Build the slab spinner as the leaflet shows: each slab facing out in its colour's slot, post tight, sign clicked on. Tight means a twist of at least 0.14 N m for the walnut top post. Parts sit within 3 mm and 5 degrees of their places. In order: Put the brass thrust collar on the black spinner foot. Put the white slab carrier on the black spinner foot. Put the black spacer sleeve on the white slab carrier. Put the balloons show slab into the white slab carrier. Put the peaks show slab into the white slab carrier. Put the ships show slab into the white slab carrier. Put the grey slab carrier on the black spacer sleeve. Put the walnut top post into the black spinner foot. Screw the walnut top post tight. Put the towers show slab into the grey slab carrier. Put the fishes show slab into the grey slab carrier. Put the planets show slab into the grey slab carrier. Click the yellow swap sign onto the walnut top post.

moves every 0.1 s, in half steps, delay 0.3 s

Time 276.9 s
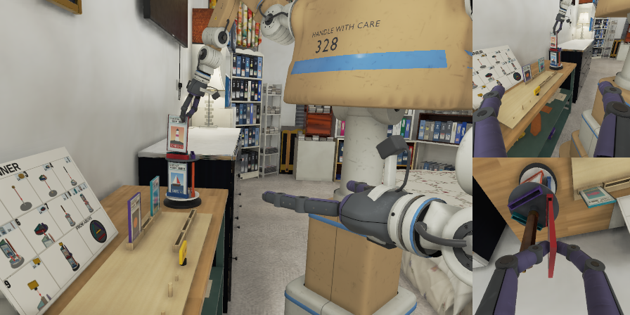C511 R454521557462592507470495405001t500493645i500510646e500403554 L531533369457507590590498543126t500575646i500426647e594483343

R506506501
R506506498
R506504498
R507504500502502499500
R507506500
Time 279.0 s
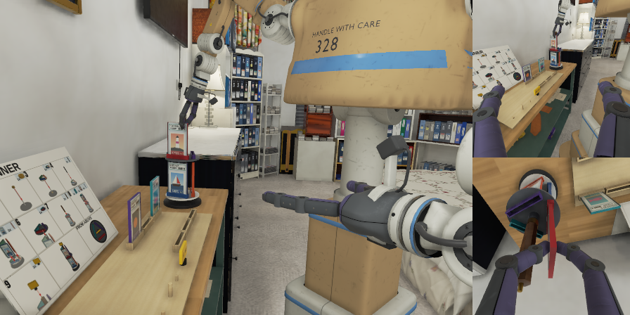C511 R453528558467594506469495405001t500492645i500510646e496408556 L531533369457507590590498543126t500575646i500426647e594483343

Rt500491500i500508500
Rt500494501i500505500
Ri500502500
hold
hold
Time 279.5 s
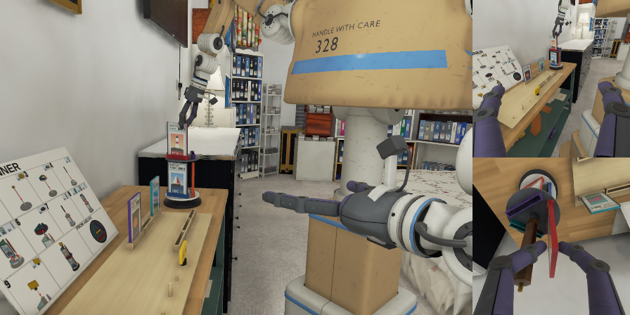C511 R453528558467594506469495405016t500484645i500517646e496408556 L531533369457507590590498543126t500575646i500426647e594483343

hold
hold
hold
hold
hold
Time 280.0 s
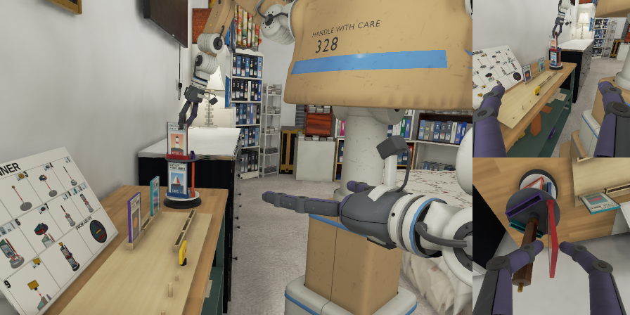C511 R453528558467594506469495405021t500481646i500519646e496408556 L531533369457507590590498543126t500575646i500426647e594483343

hold
hold
Re508506511
Re525516529
Re535524539
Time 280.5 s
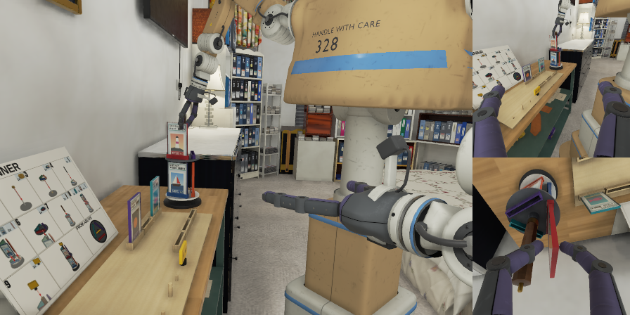C511 R453528558467594506469495405021t500481646i500519646e496408556 L531533369457507590590498543126t500575646i500426647e594483343

Re536528541
Re533532536
Re532536534
Re530538532
Re529540531
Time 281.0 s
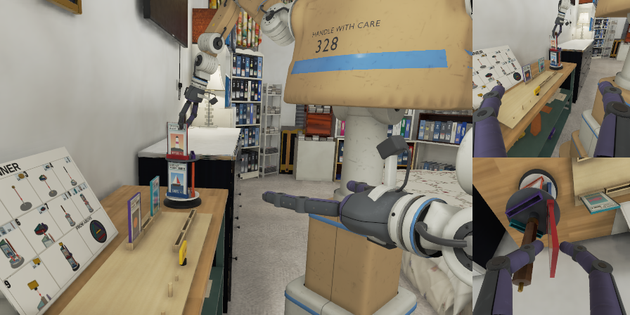C511 R453528558467594506469495405021t500481646i500519646e503412563 L531533369457507590590498543126t500575646i500426647e594483343

R503498500e527544527
Re522546524
Re521550522
Re519552520
Re517554517
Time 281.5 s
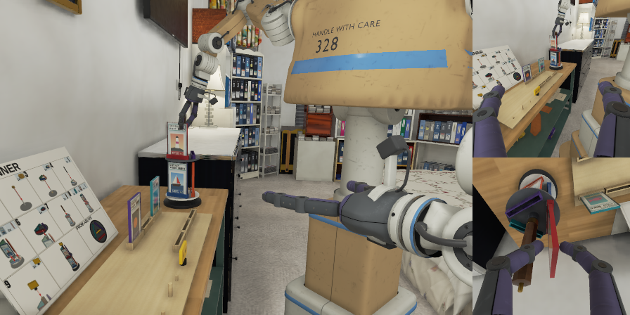C511 R453528558467594506469495405021t500481646i500519646e512422572 L531533369457507590590498543126t500575646i500426647e594483343

R503484500
R504458499
R501436492502504499500
R497426478500514497500e484480492
R488450459499532496500e445490485
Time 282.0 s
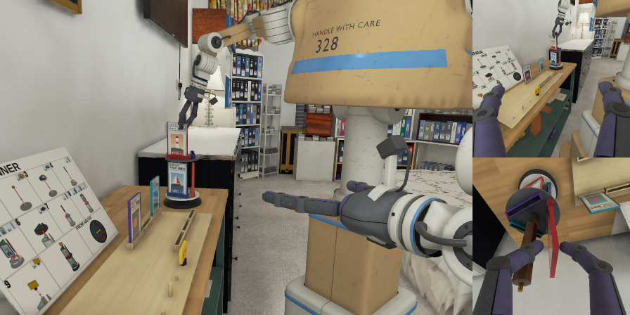C511 R453527558467594506469495405021t500481646i500519646e518434577 L531533369457507590590498543126t500575646i500426647e593483343

R477502433497554492500e387500465
R469546414496566491500e350522445
R470564406493570490500e351562432
R472566416491562491500
R470568438489548491500
